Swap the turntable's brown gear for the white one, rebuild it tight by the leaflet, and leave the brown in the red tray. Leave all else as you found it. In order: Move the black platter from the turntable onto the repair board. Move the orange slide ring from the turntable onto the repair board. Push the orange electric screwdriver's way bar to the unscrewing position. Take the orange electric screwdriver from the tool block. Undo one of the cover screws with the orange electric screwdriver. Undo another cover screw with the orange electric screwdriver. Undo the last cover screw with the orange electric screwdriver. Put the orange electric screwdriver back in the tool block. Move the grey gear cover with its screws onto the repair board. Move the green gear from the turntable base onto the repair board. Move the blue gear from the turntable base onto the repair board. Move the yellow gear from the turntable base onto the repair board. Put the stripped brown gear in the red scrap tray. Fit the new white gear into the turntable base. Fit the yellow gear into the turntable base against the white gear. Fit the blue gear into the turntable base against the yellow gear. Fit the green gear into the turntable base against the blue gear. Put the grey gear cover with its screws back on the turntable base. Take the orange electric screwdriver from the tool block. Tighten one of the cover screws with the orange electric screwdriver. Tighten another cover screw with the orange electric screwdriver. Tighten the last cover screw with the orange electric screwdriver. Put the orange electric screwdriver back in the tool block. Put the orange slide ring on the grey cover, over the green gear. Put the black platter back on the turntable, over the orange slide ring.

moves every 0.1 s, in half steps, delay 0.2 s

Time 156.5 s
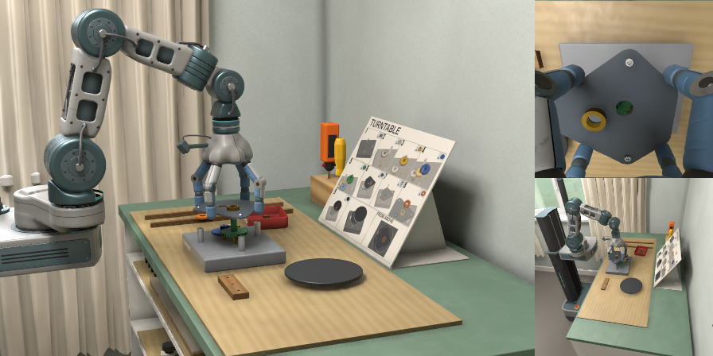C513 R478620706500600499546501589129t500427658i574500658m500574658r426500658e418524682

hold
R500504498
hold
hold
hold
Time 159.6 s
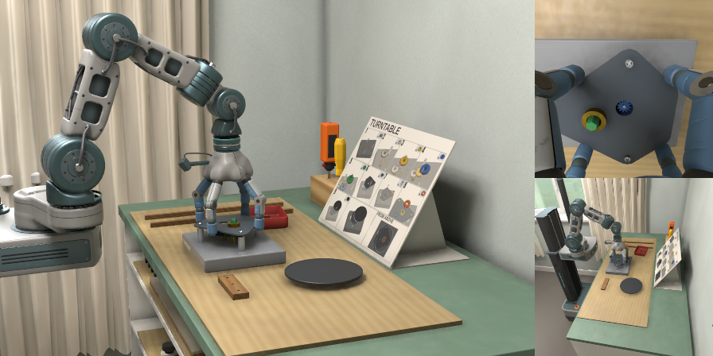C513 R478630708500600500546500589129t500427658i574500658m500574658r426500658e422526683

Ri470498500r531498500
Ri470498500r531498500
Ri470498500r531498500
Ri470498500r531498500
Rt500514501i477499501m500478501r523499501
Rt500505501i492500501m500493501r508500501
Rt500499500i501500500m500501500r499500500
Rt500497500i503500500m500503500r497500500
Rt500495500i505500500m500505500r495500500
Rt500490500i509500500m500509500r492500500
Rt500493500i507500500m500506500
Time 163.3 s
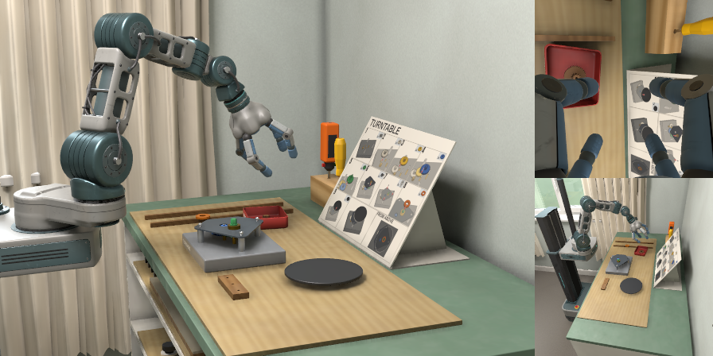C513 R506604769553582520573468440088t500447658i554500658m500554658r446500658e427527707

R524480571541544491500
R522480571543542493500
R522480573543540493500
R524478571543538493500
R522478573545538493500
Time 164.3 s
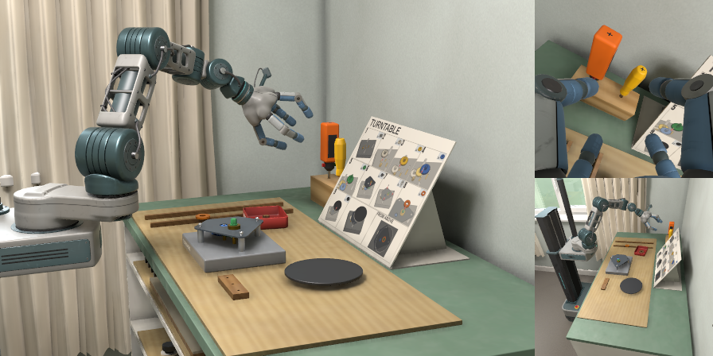C513 R519593807578556527508533406088t500447658i554500658m500554658r446500658e433537737

R541492567539520496500e521548565
R548502560527514497500
R549510546512506497500
R543514527
R527510507
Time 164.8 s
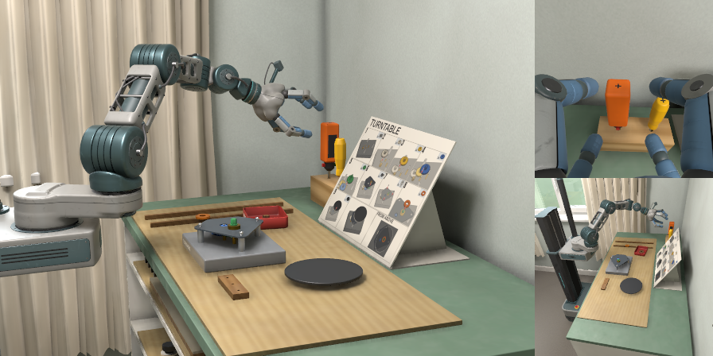C513 R530590825585544527492563423088t500447658i554500658m500554658r446500658e438548753

hold
hold
hold
hold
hold
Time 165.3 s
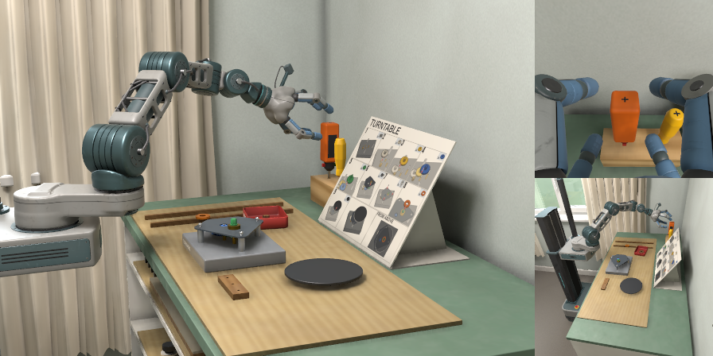C513 R534592827586544528493563423088t500447658i554500658m500554658r446500658e440550754

R512516503t500505500i495500500m500495500r505500500
R523532507
R531542510t500505500i495500500m500495500r505500500
R529538509t500504499i495500499m500494499r505500499
R522528504t500509498i487500497m500487497r513500497
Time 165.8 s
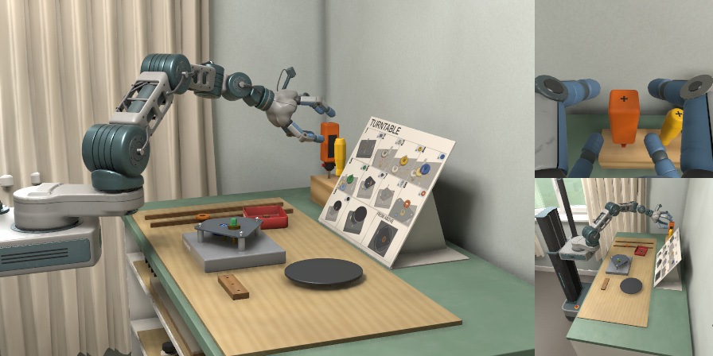C513 R538597828586544527492563423080t500451658i550500658m500550658r450500658e443554757

R516520504t500500499i499500500m500499500r501500500
R508510503t500497501
Ri506500501m500506501r494500501
Ri503500500r497500500
Rt500505500i496500500m500495500r505500500
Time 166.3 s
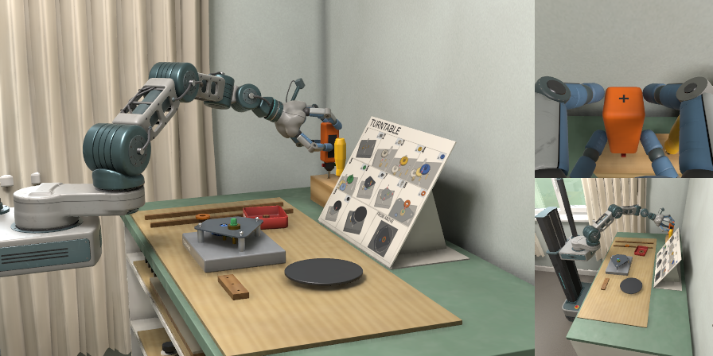C513 R542602830586544528493563423073t500453657i546500657m500545657r454500657e445557759

Rm500495500r505500500
Rt500506500m500495500r505500500
Rt500506500i496500500m500495500r505500500
Rt500505500i496500500m500495500r505500500
R500500500t500501500i499500500m500499500r501500500
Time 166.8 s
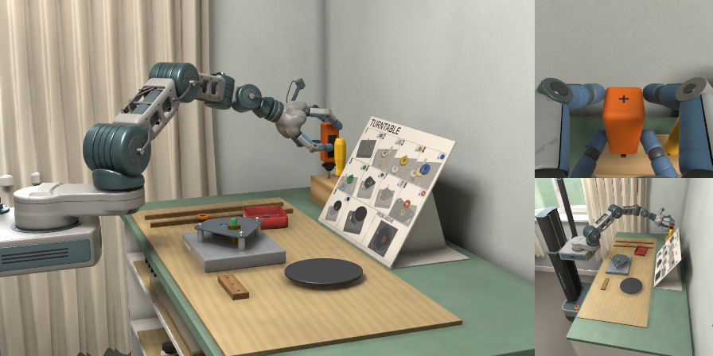C513 R542602829586544528493563423065t500458658i543500657m500542657r457500657e445557759

Rt500509497i488500497m500487496r512500496
Rt500517494i476500492m500475491r524500491
Rt500522491i468500487m500467486r532500487
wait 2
R500480500
R500456500t500519493
R500424500
R498408498
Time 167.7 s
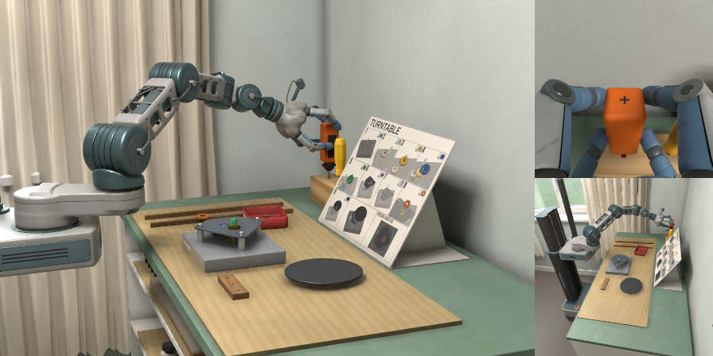C513 R542600830586544528493563423058t500462656i540500657m500539657r461500657e445555758

R498412498
R497430494
R482458482
R464486464500500502500
R446506444496496516500
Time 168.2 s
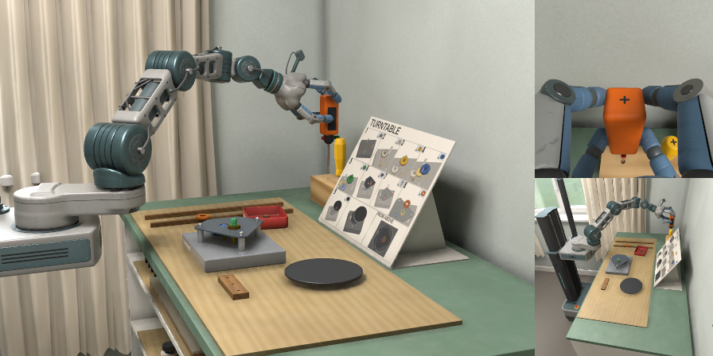C513 R542581829586544528493563423058t500462656i540500657m500539657r461500657e443548756

R435520430490492531500
R430530424486488539500
R428534424483488540500
R426536425481488540500
R426540427479488542500e491482441
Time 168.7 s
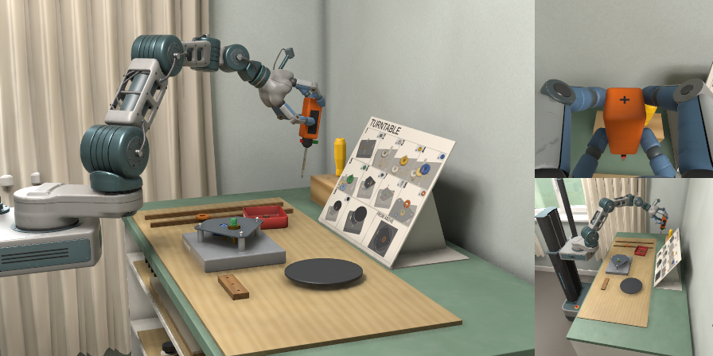C513 R526585813572563529485555418058t500462656i540500657m500539657r461500657e437536736

R428542428479488542500
R432544426479488540500
R432546428479488540500
R429550430477488540500
R431552430475488540500
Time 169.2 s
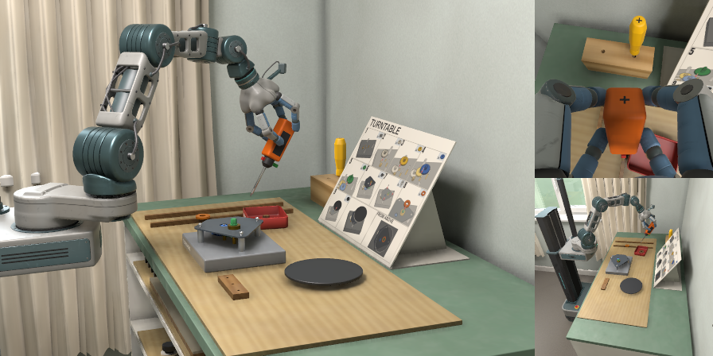C513 R506597794543588522479534408058t500462656i540500657m500539657r461500657e434532722

R433556432475488540500
R435558432475488540500
R435560432473488539500
R435560432474488537500
R435562434474488537500
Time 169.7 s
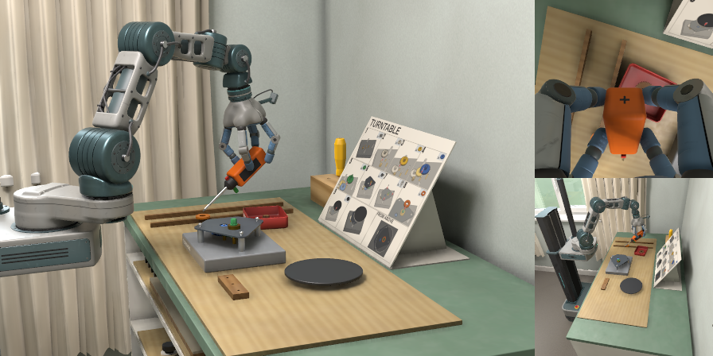C513 R489610777513599507481510402058t500462656i540500657m500539657r462500657e436532718

R439566437472490535500
R444566443472490533500
R457560457479492526500
R471552471488496515500e515526510
R484540484e509520507
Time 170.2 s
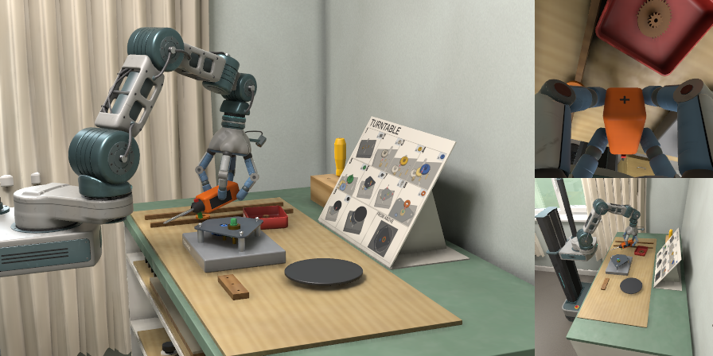C513 R470629759480596482494480402058t500462656i540500657m500539657r462500657e442536721

R493528493
R498520500500500502500
R500516498
R500514498i469501487m501469486r529501488
R500514500
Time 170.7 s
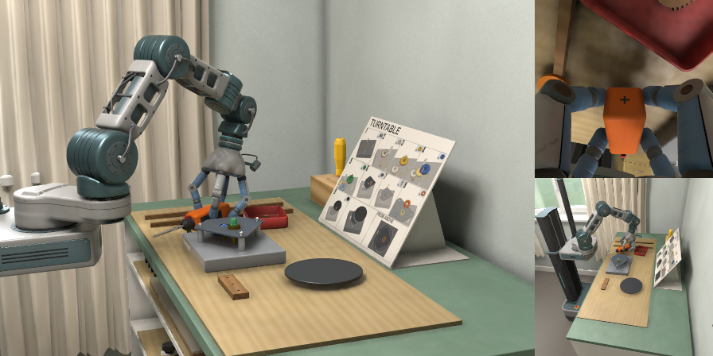C513 R467637757476595478496477403058t500462656i540500657m500539657r462500657e443539722

hold
R500500500
hold
hold
hold
R500478500
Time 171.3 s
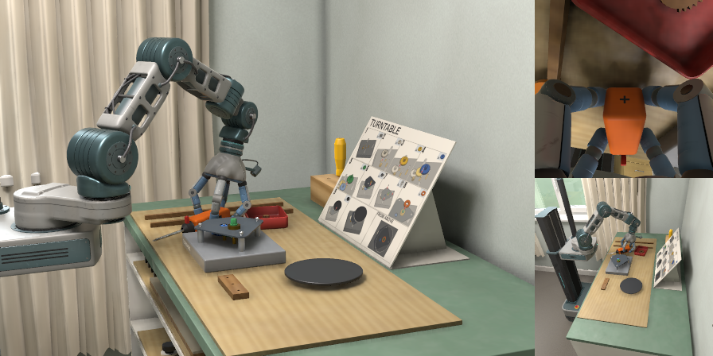C513 R467640756475594478496477403058t500462656i540500657m500539657r461500657e444540723

R500452500502498496500
R498424496514496483500i469501487m501469487r529501488
R497408492525494471500t500518494i469501487m501469487r529501488
R499396488532494465500i469501487m501469487r529501488
R501394488534494466500i469501487m501469487r529501488
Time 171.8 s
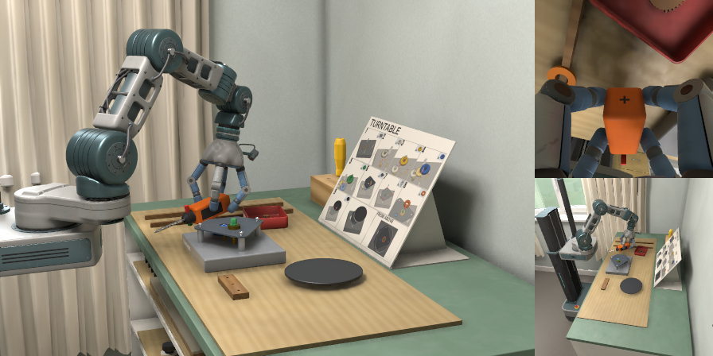C513 R468629756484597484496484401058t500462656i540500657m500539657r461500657e439535718

R501394488534494466500i469501487m501469487r529501488
R502394484534494466500i469501487m501469487r529501488
R506396479534494466500i469501487m501469487r529501488
R513402469534494466500i469501487m501469487r529501488
R521412454536492468500i469501487m501469487r529501488
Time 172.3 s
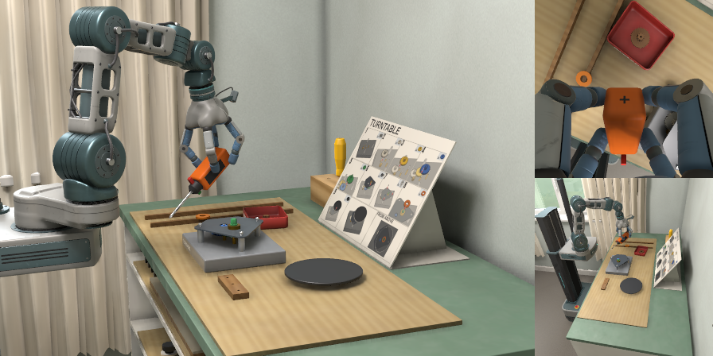C513 R469599753520596519503519402058t500462657i539500657m500539657r461500657e412522685

R529422441536492468500i469501487m501469487r529501488
R540440426536494468500i469501487m501469487r529501488
R545458419538494468500i469501487m501469487r529501488
R548476413540492468500i469501487m501469487r529501488
R550486409540492470500i469501487m501469487r529501488
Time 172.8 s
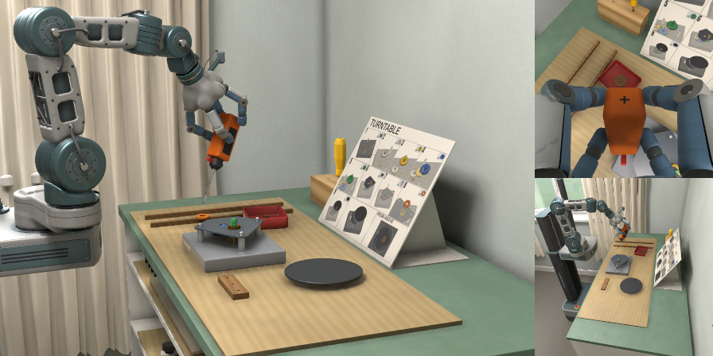C513 R478580737545574550519546414058t500462657i539500657m500539657r461500657e389522667

R550494411537494472500i469501487m502469487r529501488
R548500417533494476500i469501487m502469487r529501488
R538506432522496484500i469501487m502469487r529501488
R529512453i469501487m502469487r529502488e539510476
R515516477i469502487m502469486r529502488
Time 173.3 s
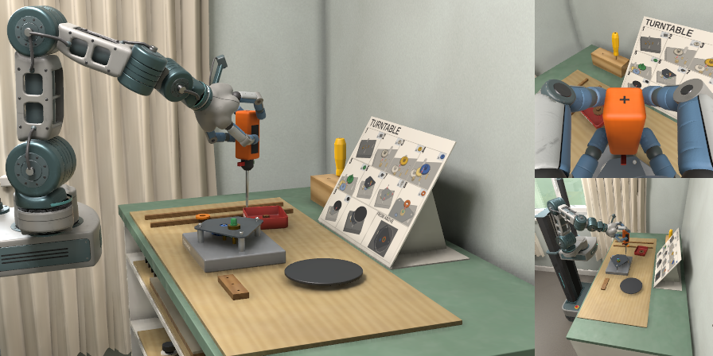C513 R490578716556543571537563432058t500462657i539500657m500539657r461500657e394522666

R503518492i469502487m502469486r529502488
R500512498500502500500i469502487m502469487r529502488
Ri469502487m502469487r529502488
Ri469502487m502469486r529502488
R500498500i469502487m502469486r529502488
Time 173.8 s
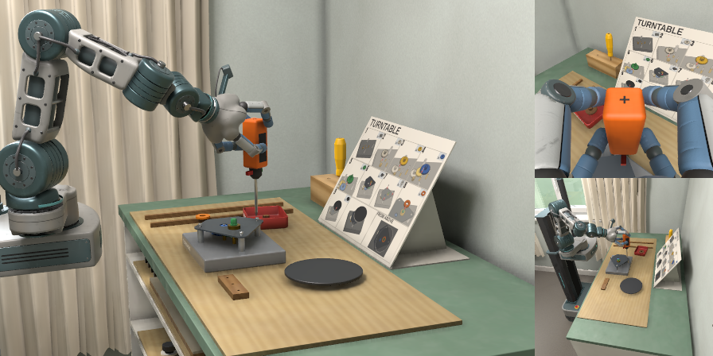C513 R492582713556543571537563432058t500462657i539500657m500539657r461500657e397523664

Ri469502487m502469486r529502488
R500500500i469502487m502469487r529502488
R500506500500498498500i469502487m502469487r529502488
R502508502i469502487m502469486r529502488
R502510500i469502487m502469486r529502488
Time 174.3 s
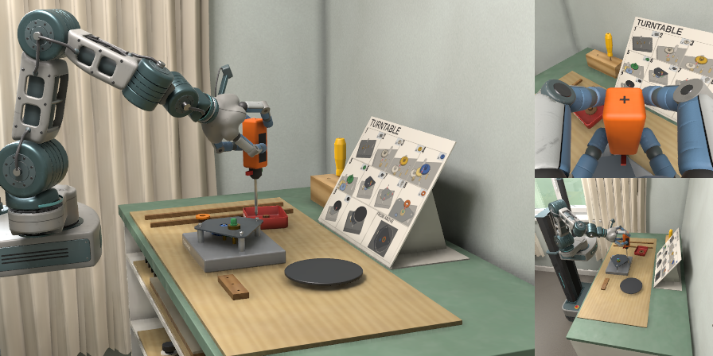C513 R492582713556543571538563432058t500462657i539500657m500539657r461500657e397523663

R498510500i469502487m502469486r529502488
R498512500i469502487m502469487r529502488
R500516500i469502487m502469487r529502488
R500518500i469502487m502469487r529502488
R502520500i469502486m502469486r529502488
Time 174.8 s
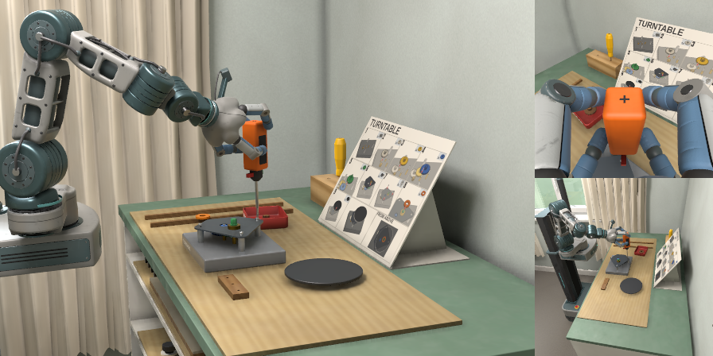C513 R492583713557541571539563433057t500462657i540500657m500539657r462500656e398523663

Rt500520493i470500488m500470488
R504522498
hold
hold
hold
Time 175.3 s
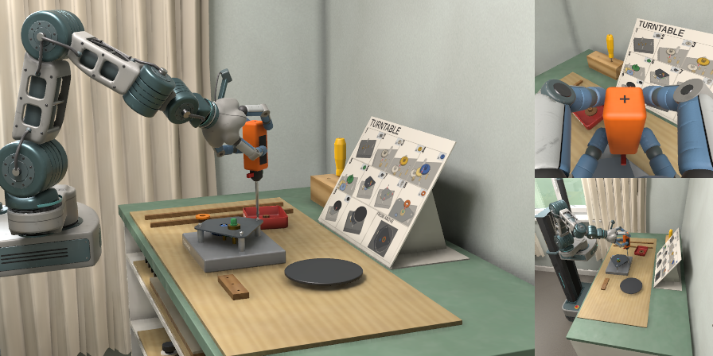C513 R492583713557540572539563433057t500462657i540500657m500539657r462500656e399524663

hold
R504522498
hold
hold
hold
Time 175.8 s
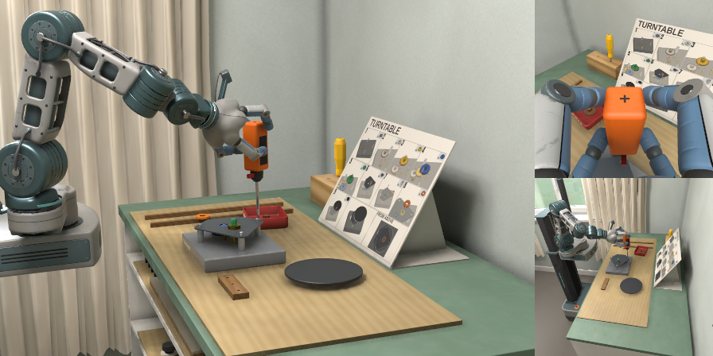C513 R492584713557541572539563433057t500462657i540500657m500539657r462500656e399524663

R504522498
hold
hold
R502522502
hold
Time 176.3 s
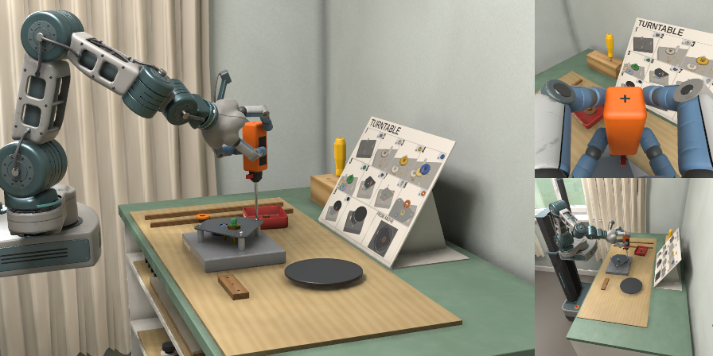C513 R492584713557541572539563433057t500462656i540500657m500539657r462500656e399524663

hold
R500522500
hold
R504522498
hold
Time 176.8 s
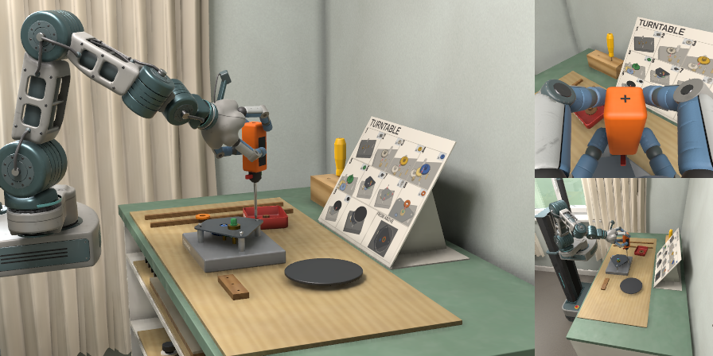C513 R492584714557541572539563433057t500462656i540500657m500539657r462500656e399524663

hold
hold
hold
hold
hold
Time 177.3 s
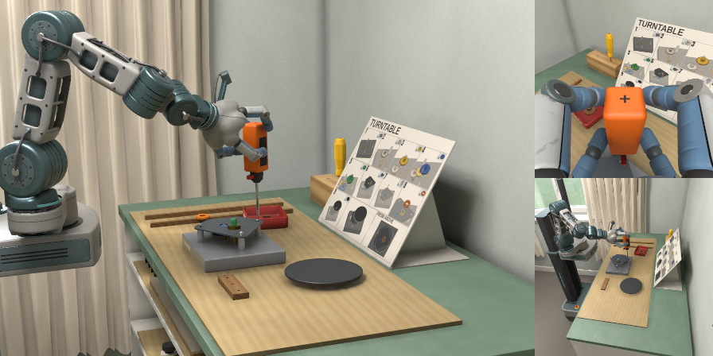C513 R492584713557540571540563433057t500462657i540500657m500539657r462500656e399524663

hold
hold
hold
hold
hold
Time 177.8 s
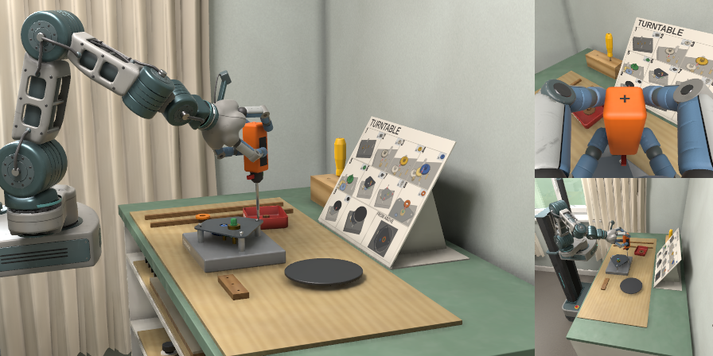C513 R492584713557541571540562433057t500462657i540500657m500539657r462500656e399524663

hold
R502522502499500506500
hold
hold
R500522500
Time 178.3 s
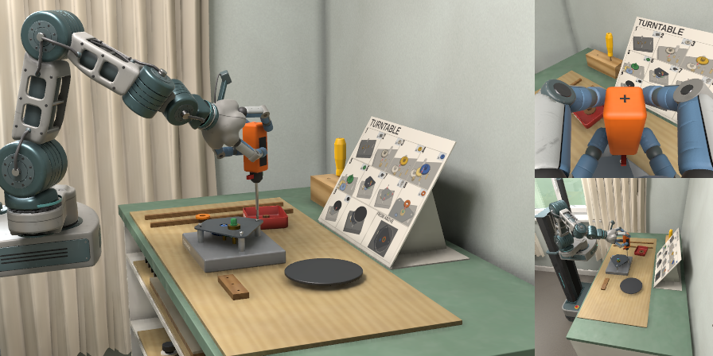C513 R492584713557541571539563433057t500462657i540500657m500539657r462500656e399524663

hold
hold
hold
hold
hold
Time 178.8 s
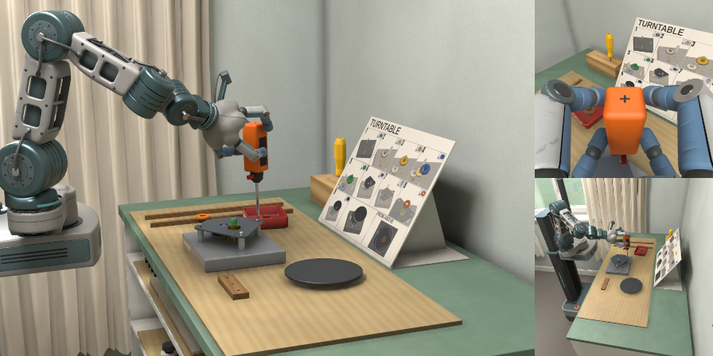C513 R492584713557541571540563433057t500462657i540500657m500539657r462500656e399524663

hold
hold
hold
hold
hold
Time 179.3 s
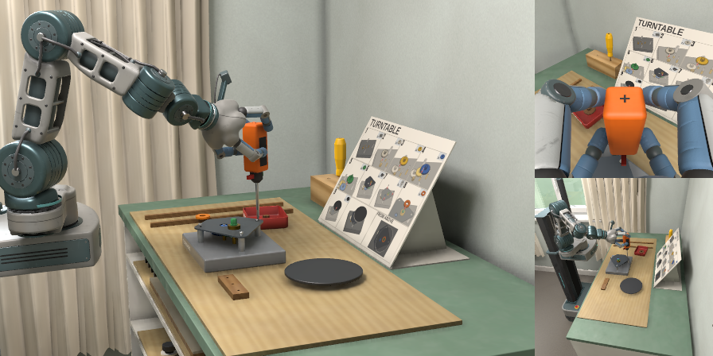C513 R492584713557541571539563433057t500462657i540500657m500539657r462500656e399524663

hold
hold
hold
hold
hold
